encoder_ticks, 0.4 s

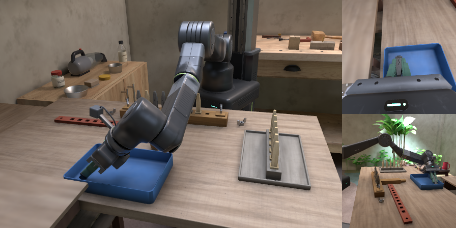R joints -24 81 26 -47 78 -78, 840 119 42, 28 -65 -70, -92 -40 0, 13. Torso joints 462. Base. Camera 1161 692 469, -68 -61 -41, -65 76 -4
1780,2969,2346,1519,2934,1164,13,462,0,0,2048

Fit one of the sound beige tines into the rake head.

1780,2969,2346,1519,2934,1164,26,462,0,0,2048
